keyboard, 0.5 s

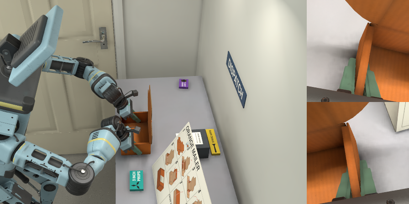R -61 1327 1187, 54 84 4, 7 0 -100, 9. L -73 1324 1397, 57 82 4, 7 0 -100, 10. Base. Camera 2200, 0 65 76, 100 0 0

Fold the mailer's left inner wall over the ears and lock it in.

R> x9 L> d1 f3 x2
